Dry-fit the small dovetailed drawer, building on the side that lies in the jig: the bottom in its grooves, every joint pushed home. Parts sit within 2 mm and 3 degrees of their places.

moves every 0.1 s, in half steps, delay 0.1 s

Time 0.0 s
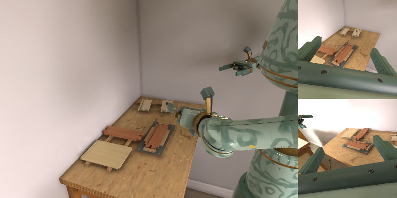C525 R602576494408514464465506593110e691517477 L529574391484517597596527511110e600534313

hold
B501499504
B504496514
B508492527
B512488540
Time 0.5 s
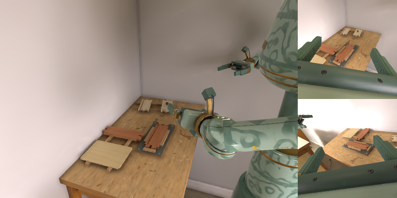C525 R599575494409514462462506592110e689517479 L529574390481517597595527514110e601534314

B515485552
B517483560
B520481567
B522479572
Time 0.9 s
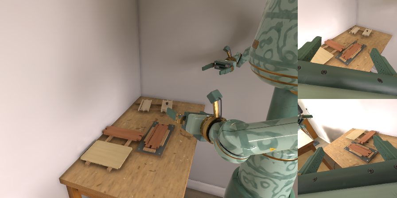C525 R578576498416514447447506585110e671517496 L527574383465517592592527530110e609534319

B522479574
B522480573
B520481568
B518482561
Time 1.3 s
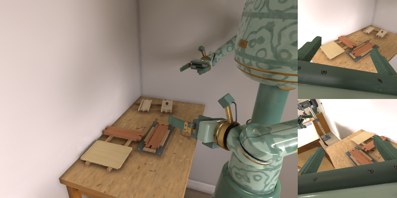C525 R550576497430514430430506571110e641517516 L525574374446518582583527549110e620534329

R503498497 B515485552
B512488541
B508491529
B504496515
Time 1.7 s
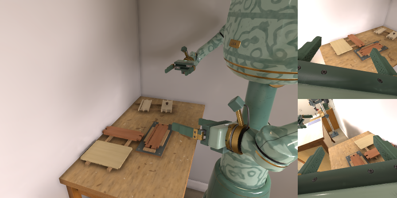C525 R531576493442514420420506559110e615517526 L526574367434518573574527561110e627534339

hold
hold
hold
hold
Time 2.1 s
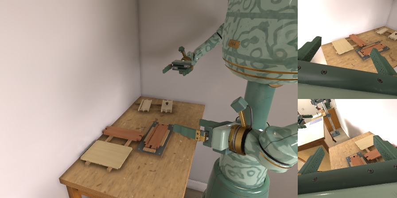C525 R531576492443514419419506559110e613517527 L526574366433517572574527562110e628534340

hold
hold
hold
R502498499500500500486 L502498499
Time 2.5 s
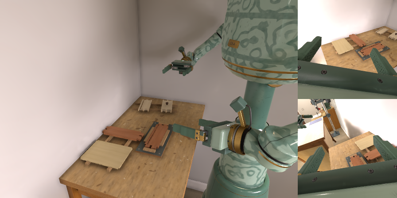C525 R530576492442514420419506559110e613517527 L526574366433517572574527562110e628534340

R498500501499498496500 L508492505
R493500503495496491500 L516484513
R487500505493496486500 L528470524
R482500504490494480500 L537460531
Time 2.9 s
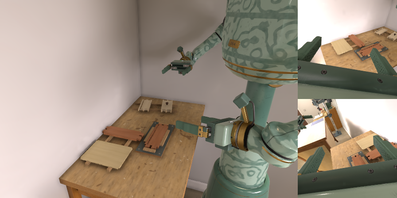C525 R529576493445515418419513557102e611517528 L530570369433518572574527562110e633532340

R481500505489492472500 L549450539
R479502508488492468500 L555444544
R476502511490492467500 L551446541
R476500511491494465500 L543454535e551478515
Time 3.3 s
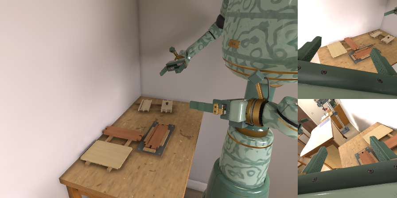C525 R524576494454519413421536550096e601515533 L541559378433518572574527562110e647527341

R476500511493496464500 L531466525
R476502511494496466500 L519478516
R479502512496496465500 L510490509
R479500512495498463500
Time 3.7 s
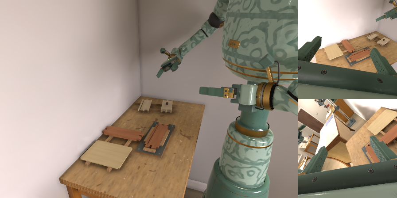C525 R519576497463526411433559545096e592513536 L546554382433518572574527562110e653524344

R480500514497500465500
R480500516499502464500
R482498515499504464500
R482498515499504464500
